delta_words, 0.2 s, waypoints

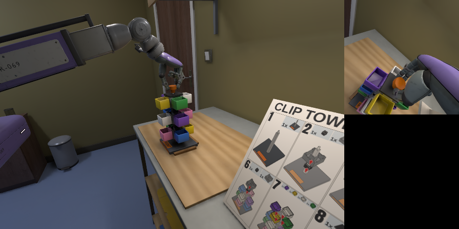R -10 122 667, -1 100 1, 89 1 45, 24, tips 15 27 122, 24 66 123, 6 66 123, -8 29 69, -16 31 59. Base. Camera 395, -3 34 94, 100 10 0

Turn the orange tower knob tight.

R down 1 tipnear 1 cw 33 close 15t501516495i499494499m500491497r500499497l500500499 B500500500
